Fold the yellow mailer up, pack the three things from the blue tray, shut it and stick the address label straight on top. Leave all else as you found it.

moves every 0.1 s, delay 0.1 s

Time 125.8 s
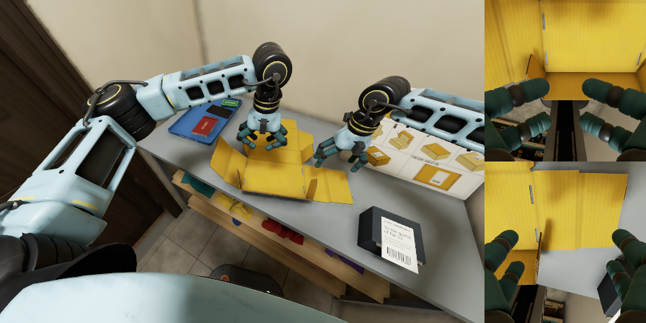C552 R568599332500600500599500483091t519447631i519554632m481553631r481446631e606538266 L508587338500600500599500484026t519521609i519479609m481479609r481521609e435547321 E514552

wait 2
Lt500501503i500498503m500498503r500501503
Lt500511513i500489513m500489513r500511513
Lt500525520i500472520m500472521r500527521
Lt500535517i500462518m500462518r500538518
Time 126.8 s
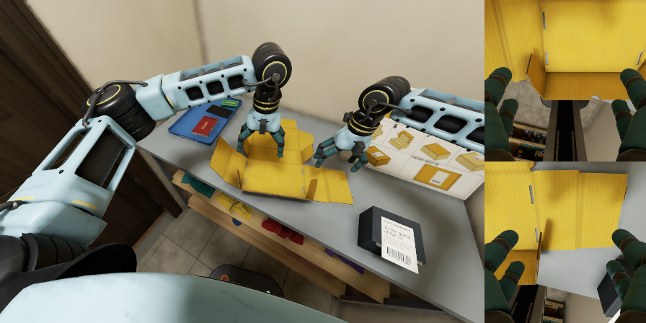C552 R568599332500600500599500483091t519447631i519554632m481553631r481446631e606538266 L508587337500600500599500484112t518565631i519437632m481437632r481563632e435547321 E514552

hold
R506503498501500503500t500510498i500490498m500489497r500510498 L504511498t500488500i500511500m500512500r500489500
R518508496502500509500t500511497i500489497m500489496r500511497 L511532497t500488500i500512500
R529514494503500515500t500511491i500489492m500488490r500511492 L518552496t500490500i500511500m500511500r500489500
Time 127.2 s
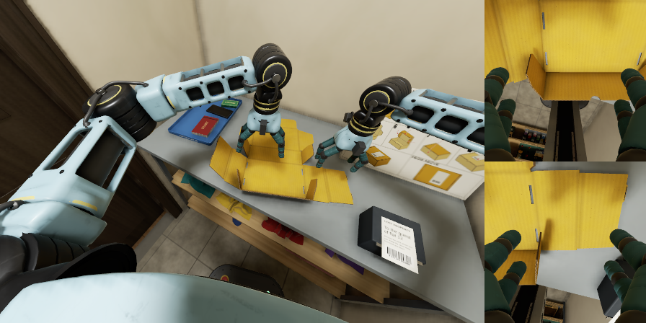C552 R570600332497600500599503484075t519455630i519546630m481546630r481454630e608539264 L510590337500600500599500484097t519556632i519443632m481443632r481557632e436549322 E514552

R537518493503500519500t500517483i500482483m500483483r500518483 L522563495t500490499i500510499m500511499r500490499
R540520493503500521500t500514485i500485484m500485485r500515484 L521566495t500489500i500511500m500511500r500490500
R540520493504500521500t500511488i500488487m500489488r500512487 L516565495t500489500i500511500m500511500r500489500
R539521493504500520500t500508493i500492491m500492492r500508491 L509562496t500488500i500512500m500512500r500489500
